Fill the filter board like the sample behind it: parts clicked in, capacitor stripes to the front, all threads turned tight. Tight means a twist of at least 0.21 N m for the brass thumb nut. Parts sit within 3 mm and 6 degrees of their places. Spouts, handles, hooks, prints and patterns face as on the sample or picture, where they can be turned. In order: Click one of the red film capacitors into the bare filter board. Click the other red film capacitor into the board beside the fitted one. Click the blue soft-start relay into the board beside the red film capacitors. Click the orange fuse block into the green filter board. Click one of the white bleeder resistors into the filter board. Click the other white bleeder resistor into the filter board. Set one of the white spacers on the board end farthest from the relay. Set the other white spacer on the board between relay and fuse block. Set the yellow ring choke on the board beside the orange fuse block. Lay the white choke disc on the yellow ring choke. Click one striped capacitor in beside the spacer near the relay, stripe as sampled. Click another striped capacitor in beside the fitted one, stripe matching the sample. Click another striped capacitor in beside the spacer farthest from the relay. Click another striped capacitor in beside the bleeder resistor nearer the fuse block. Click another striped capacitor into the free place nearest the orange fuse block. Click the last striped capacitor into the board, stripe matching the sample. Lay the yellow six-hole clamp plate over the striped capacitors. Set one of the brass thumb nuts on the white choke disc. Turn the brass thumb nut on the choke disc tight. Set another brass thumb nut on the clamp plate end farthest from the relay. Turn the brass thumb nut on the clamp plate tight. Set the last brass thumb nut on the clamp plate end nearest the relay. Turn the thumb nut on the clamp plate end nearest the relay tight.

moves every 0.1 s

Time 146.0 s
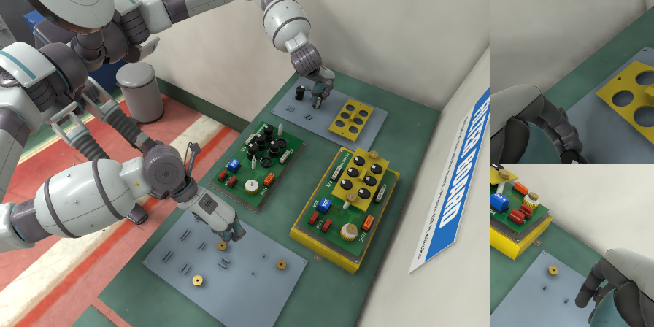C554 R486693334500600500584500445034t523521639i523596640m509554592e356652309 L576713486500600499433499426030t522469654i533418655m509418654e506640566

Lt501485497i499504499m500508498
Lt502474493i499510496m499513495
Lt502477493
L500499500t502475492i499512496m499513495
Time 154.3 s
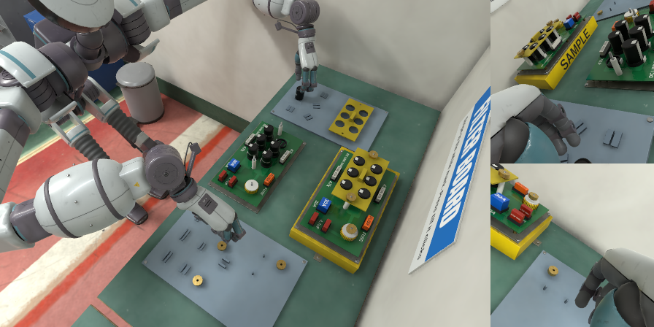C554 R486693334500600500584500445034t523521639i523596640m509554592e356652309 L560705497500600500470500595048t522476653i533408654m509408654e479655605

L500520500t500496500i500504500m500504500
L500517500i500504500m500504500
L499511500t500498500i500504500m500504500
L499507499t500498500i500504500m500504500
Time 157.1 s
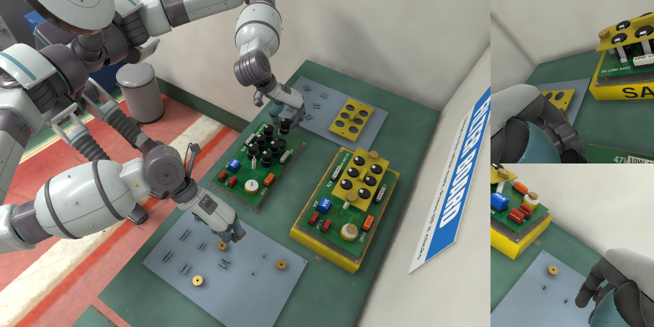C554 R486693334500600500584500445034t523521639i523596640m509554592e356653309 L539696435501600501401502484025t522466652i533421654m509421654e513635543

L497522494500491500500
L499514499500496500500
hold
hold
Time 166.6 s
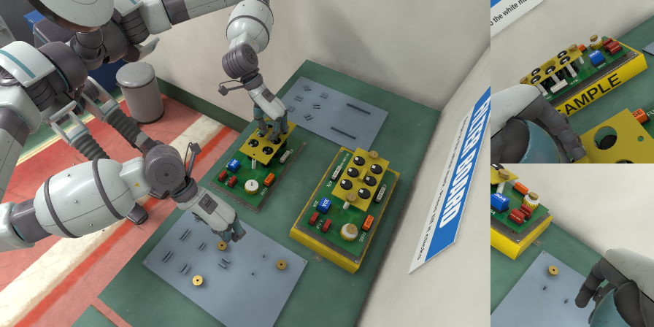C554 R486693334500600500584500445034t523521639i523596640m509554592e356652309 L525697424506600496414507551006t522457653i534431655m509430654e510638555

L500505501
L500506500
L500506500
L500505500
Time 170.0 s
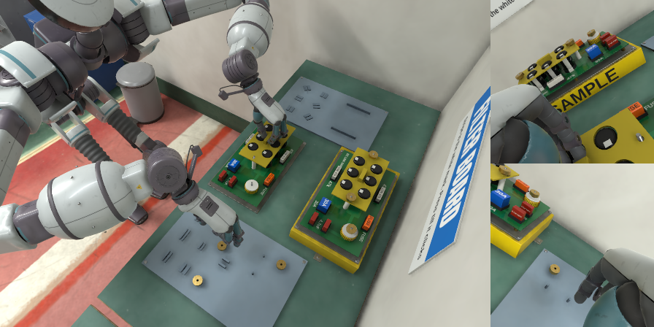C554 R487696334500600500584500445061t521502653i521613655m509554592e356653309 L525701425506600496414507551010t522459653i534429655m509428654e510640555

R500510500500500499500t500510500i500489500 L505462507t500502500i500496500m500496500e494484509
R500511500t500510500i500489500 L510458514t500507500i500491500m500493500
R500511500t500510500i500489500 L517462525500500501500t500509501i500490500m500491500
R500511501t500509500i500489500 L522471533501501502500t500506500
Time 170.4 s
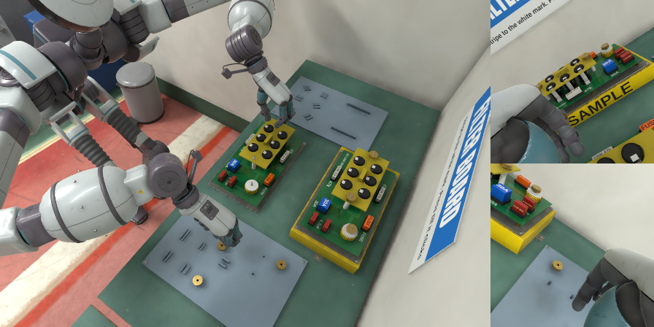C554 R487701334501600500584499445041t521515654i521597655m509554592e355655309 L529683431505600496414507551023t522464653i534421655m509421654e507635562

R500510501499500500500t500509500i500495500 L526482539m500496500e485504536
R500510500t500504500i500499500 L528488541e483505537
R500510500i501495499 L528494542501500501500e483508535
R500509500i500498500 L528497542e483510533
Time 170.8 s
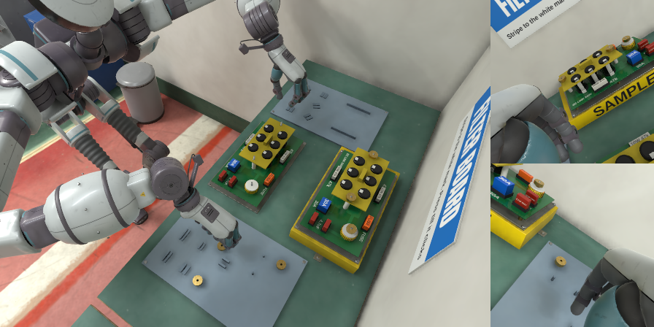C554 R487705334501600499584498445030t521522654i522591655m509554592e355657309 L540677449503600497415504552029t522467653i534418655m509417654e500638578

R500508500t500503500i500498500 L529499542501500501500
R500508500t500503499i500499500 L528500542
R500509500t501509499i501493499m500500498 L529501543501501501500
R500507500t500503500i500500501m500500501 L529501542
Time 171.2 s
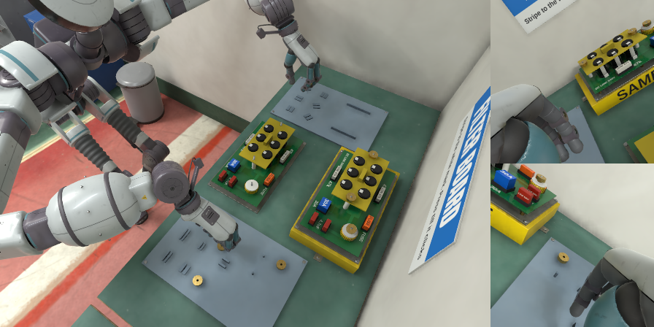C554 R487708334501600499584498445026t521525653i522589654m509554592e355659309 L550677465502600498415503552029t522467653i534418655m509417654e492643590

R500506500t500504500i500497500m499500500 L528502542
R500506500t499498500i499503500m500500501 L526504540501500501500e485507519
R500506500e499499500 L524506536e487505514
R500505500t500498500 L521508530e490506512
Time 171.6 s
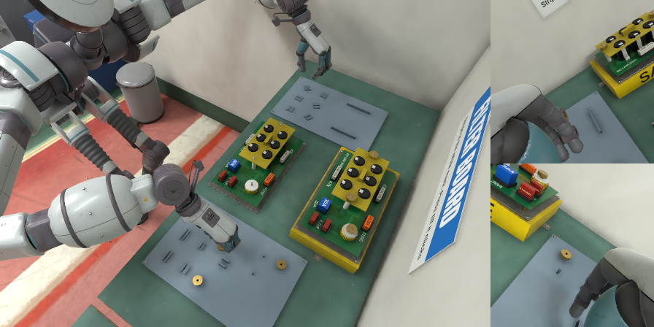C554 R487712334501600499584498445024t521527653i522588654m509554592e355660309 L563679485500600499415501553029t522467653i534418655m509417654e486647598

R500504500i500501500 L515511523
R500505500 L510513515
L505509507
hold
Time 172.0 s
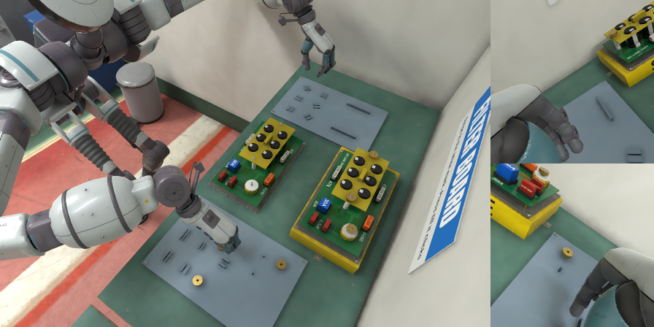C554 R487713334501600499584498445025t521527653i522589654m509554592e355660309 L567684492500600499415501553029t522467653i534418655m509417654e483650601

hold
hold
hold
R500507500500500499500t500501500i500499500
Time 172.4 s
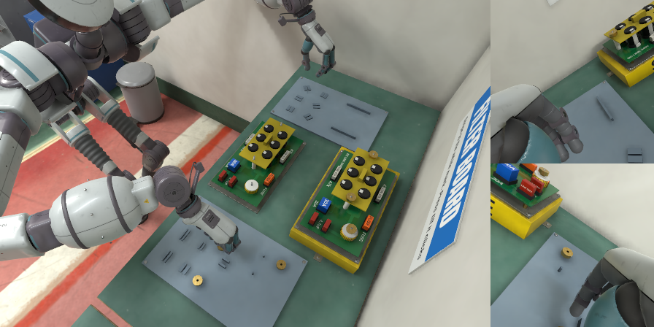C554 R487713334501600499584498445025t521527653i522589655m509554592e355660309 L567683492500600499415501553029t522467653i534418655m509417654e483650601

R500513500t500505500i500496500
R499514500
R500511500t500504500i500496500
R500508500t500503500i501496500
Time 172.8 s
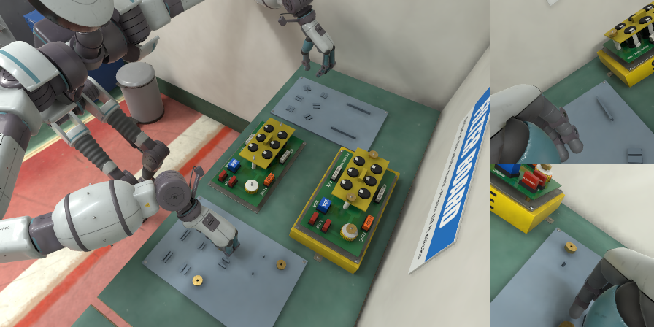C554 R487718334502600499584498445018t522531653i523585655m509554592e355662309 L567683492500600499415501553029t522467653i534418655m509417654e483650601

R500505500t500503500i501496500
Rt500503500i501496500
R500501500t500504500i500496500
Ri500496500
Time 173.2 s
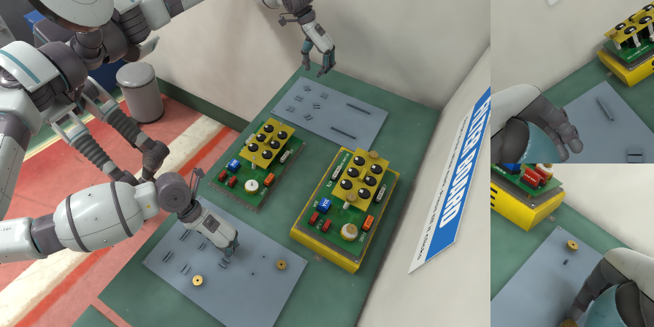C554 R487720334502600499584498445013t522535653i524581655m509554592e355663309 L567683492500600499415501553029t522467653i534418655m509417654e483650601

Rt500499500i499500500
Rt500505499i500495499m500500499
Rt501512497i502489497m500499496
R500498500t501516496i502485496
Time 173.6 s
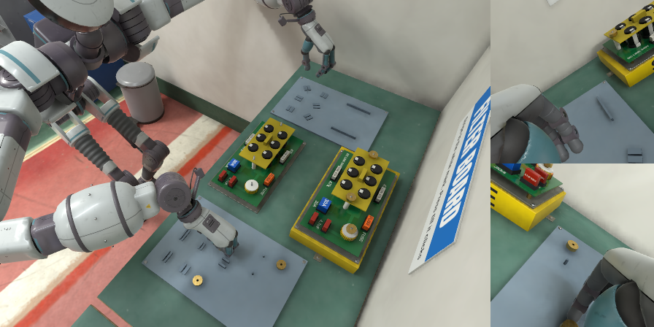C554 R487720334502600499584498445010t521536653i523579655m509554591e355663309 L567683492500600499415501553029t522467653i534418655m509417654e483650601

R500487501m500500496
R502473503t502516496i502485496m500500496e503487500
R505463510m500500496e507482500
R509460518t503516496m500500496e516481502
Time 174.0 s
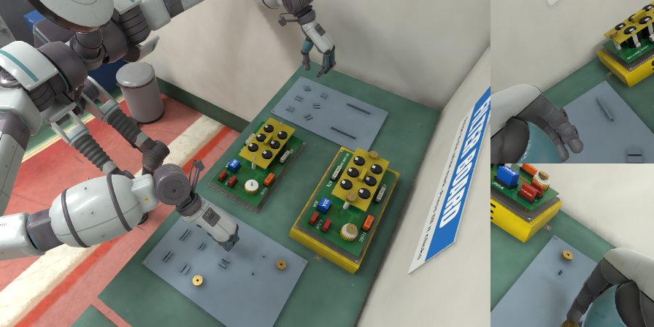C554 R488710336502600499584497445009t520537653i523578655m509554586e356659309 L567683492500600499415501553029t522467653i534418655m509417654e483650601

R513466527499500500500m500500496
R518474535
R519485540m500500497
R521491542e539493509
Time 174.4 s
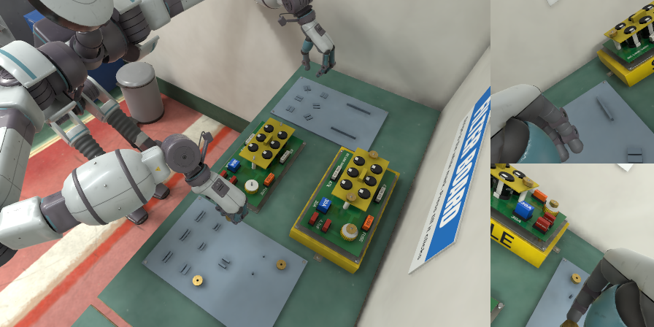C554 R494698350503600498584497445009t520537653i523578655m509554581e368654311 L567683492500600499415501553029t522467653i534418655m509417654e483649601

R521496543m500501498e538491510
R521499544
R520502543t504515496m500502498
R519504541e537500514
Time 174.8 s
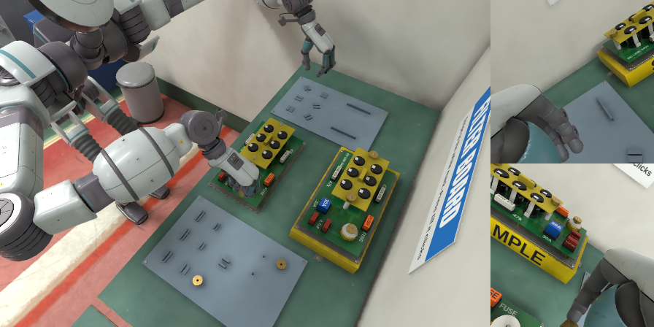C554 R502697367503600498584497445009t520537653i523578655m509555580e385652317 L567683492500600499415501553029t522467653i534418655m509417654e483649601

R517507536e533500514
R514510529e528502513
R509514519
R504515509
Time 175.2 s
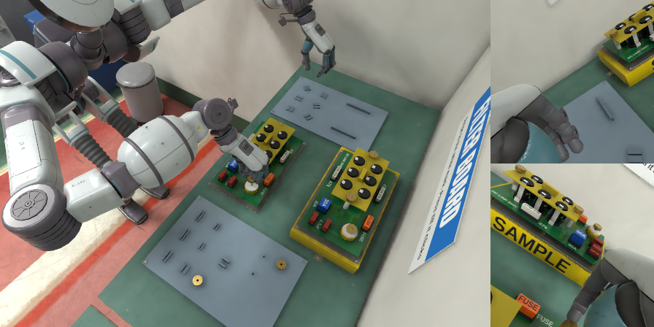C554 R509702382502600498584497445010t521537653i523578655m509556578e397653322 L567684492500600499415501553029t522467653i534418655m509417654e483650601

R501510503
hold
R499500500
hold
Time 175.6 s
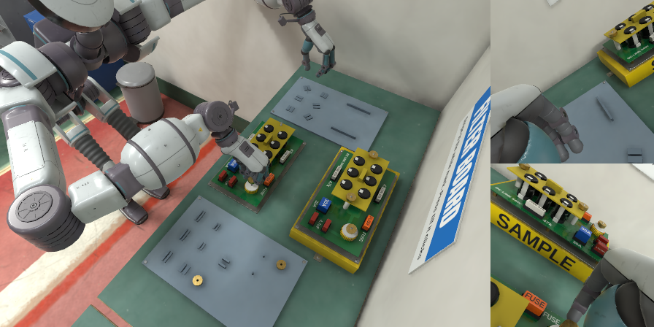C554 R509704383502600498584497445010t521537653i523578655m509556578e398655322 L567683492500600499415501553029t522467653i534418655m509417654e483650601

R500501500
R500502500500500499500
R500504500
R499505500
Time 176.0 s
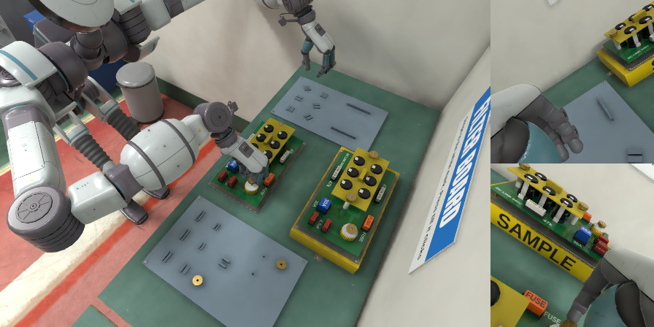C554 R509705383503600498584496445010t521537653i523578655m509556578e397655322 L567683492500600499415501553029t522467653i534418655m509417654e483650601

R499506500
R500506500
R500506500
R500505500
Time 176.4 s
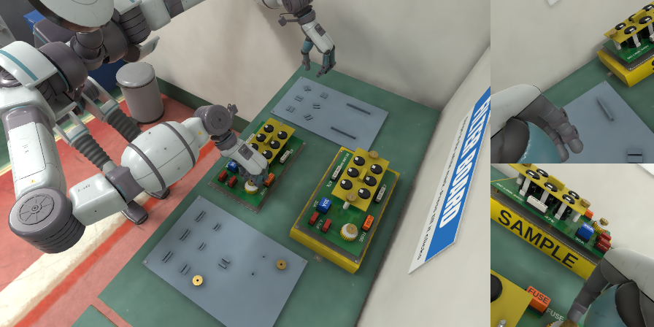C554 R509708383503600498584496445010t521537653i523578655m509556578e397657322 L567683492500600499415501553029t522467653i534418655m509417654e483650601

R500505500
R500505500
R500505500
R500500500
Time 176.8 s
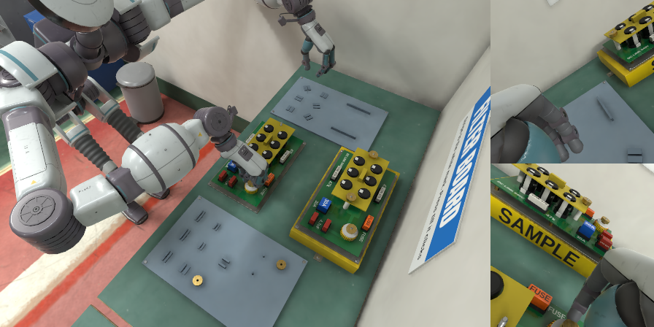C554 R509709383504600498584496445010t521537653i523578655m509556578e397658322 L567683492500600499415501553029t522467653i534418655m509417654e483650601

hold
hold
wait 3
Rt501510497i501490497m500500501
Rt500497500i500503500m500500502
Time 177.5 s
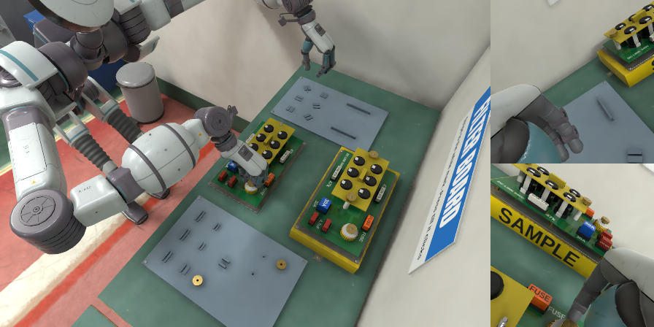C554 R509709383503600498584496445010t521537653i523578655m509556578e397658322 L567683492500600499415501553029t522467653i534418655m509417654e483650601

Rt499495500i501505500m500500503
Rt494497500i507503500m500500504
Rt487502500i513498500
Rt484508500i515493500m500500503
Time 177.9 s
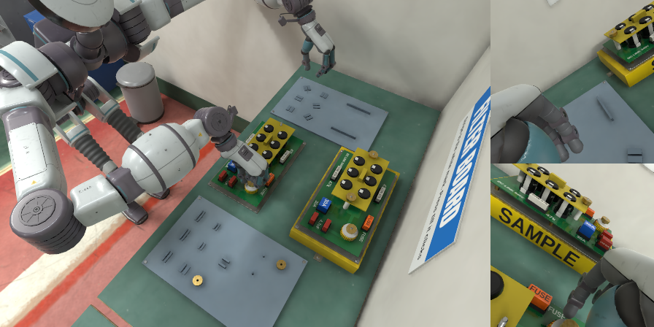C554 R509709383503600498584496445014t512534653i534580655m509556583e397658322 L567683492500600499415501553029t522467653i534418655m509417654e483650601

Rt488510500i511491500
Rt497510500i503491499
Rt506512499i496488497m500500501
Rt511514498i492486496
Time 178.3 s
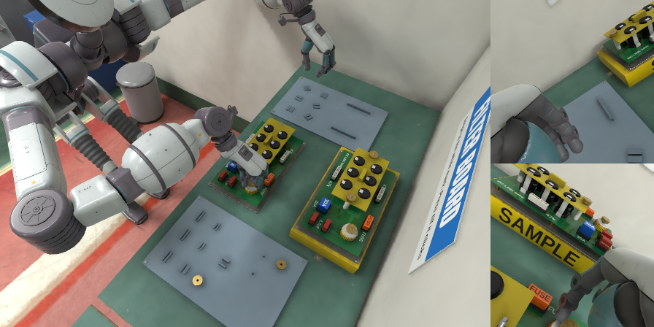C554 R509709383503600498584496445000t505544653i539570654m509556585e397658322 L567683492500600499415501553029t522467653i534418655m509417654e483650601

Rt513509499i494490497m500500501
hold
Rt514508499i495491496m500500501
Rt514509498i494491496
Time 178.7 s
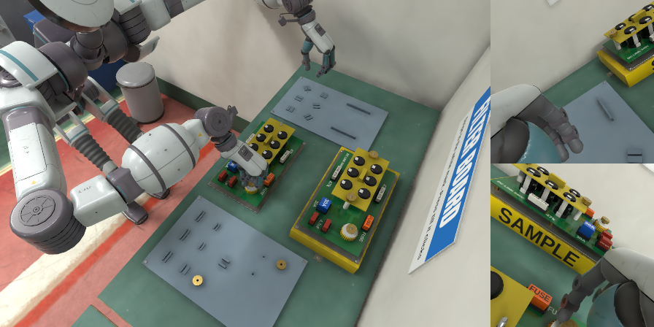C554 R509709383503600498584496445002t508542653i537572655m509556586e397658322 L567683492500600499415501553029t522467653i534418655m509417654e483650601

R500500500t515510497i493490495
Rt515511496i493489495
Rt515513496i493488495
Rt514514496i494487496
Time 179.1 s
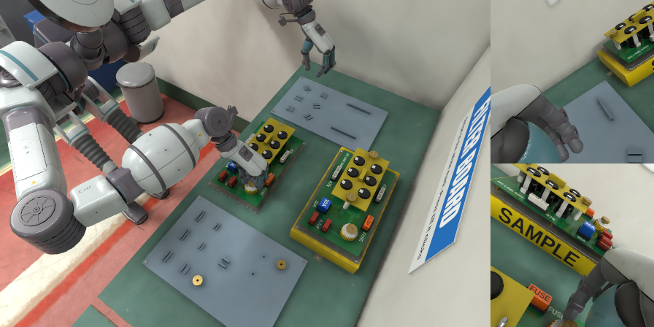C554 R509709383503600498584496445009t516537653i528577655m509556586e397658322 L567683492500600499415501553029t522467653i534418655m509417654e483650601

Rm500500501
Rt504500500i497501500
Rt502497499i499504499
Rt501496499i500505499
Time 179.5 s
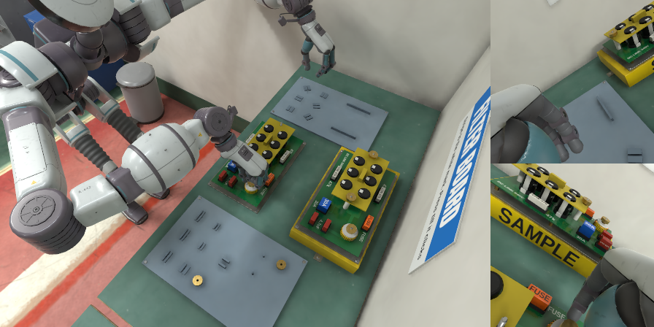C554 R509709383503600498584496445014t521534653i524580655m509556587e397658322 L567683492500600499415501553029t522467653i534418655m509417654e483650601

Rt497498499i504503499
Rt489501500i510499500
Rt484506500i514494500
Rt485509500i514491500
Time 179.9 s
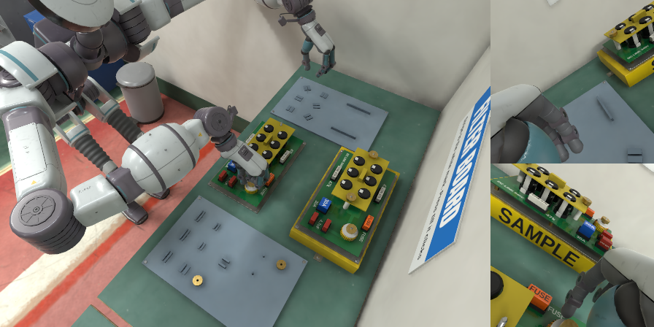C554 R509709383503600498584496445011t508536653i536579655m509556587e397658322 L567683492500600499415501553029t522467653i534418655m509417654e483650601

Rt493510500i507491500
Rt503512500i499489499
Rt511514499i493486497
Rt512514498i492486496
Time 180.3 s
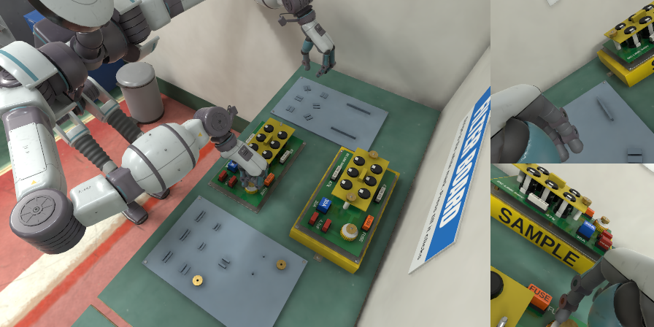C554 R509709383503600498584496445000t505545653i539570655m509556587e397658322 L567683492500600499415501553029t522467653i534418655m509417654e483650601

Rt513508499i494490496
Rt514508499i494491496
Rt515508498i494491495
Rt515510497i493491495
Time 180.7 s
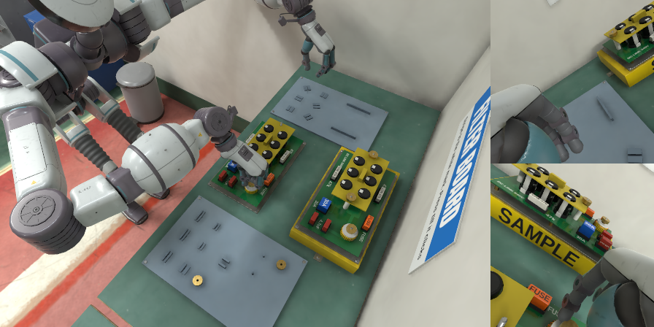C554 R509709383503600498584496445003t508541653i535573655m509556587e397658322 L567683492500600499415501553029t522467653i534418655m509417654e483650601

Rt515511496i493490495
Rt515512496i493488495
Rt514514496i494487496
Rt513515496
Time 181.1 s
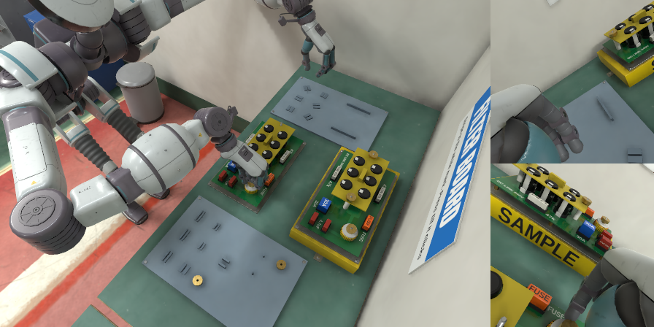C554 R509709383503600498584496445010t517537653i525578655m509556587e397658322 L567683492500600499415501553029t522467653i534418655m509417654e483650601

Ri499486496
Rt503498499i499502499
Rt501496499i500504499
Rt498497500i502504500
